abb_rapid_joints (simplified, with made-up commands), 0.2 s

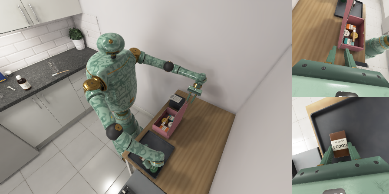R joints 77 31 -114 47 143 -95 -127, 468 -326 26, -40 10 -91, 24 97 0, 45. L joints 72 25 -57 34 141 -111 -58, 584 209 189, -11 -69 -71, -99 14 1, 26. Torso joints 450. Base. Camera 633 -616 1003, -34 61 -71, 87 48 -1
T_ROB_R: MoveAbsJ [77.4,31.5,-114.1,47.2,143.0,-95.1,-126.9], v10, fine, tool0;
T_ROB_R: g_MoveTo 45.3;
T_ROB_L: MoveAbsJ [72.4,24.9,-56.7,34.3,140.6,-111.5,-57.6], v10, fine, tool0;
T_ROB_L: g_MoveTo 26.4;
Set_torso [450.4];
Set_base [0.0,0.0,0.0];

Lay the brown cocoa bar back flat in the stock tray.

T_ROB_R: MoveAbsJ [77.3,31.3,-114.1,46.8,143.2,-95.4,-126.9], v10, fine, tool0;
T_ROB_R: g_MoveTo 39.5;
Set_base [-0.1,0.1,0.0];
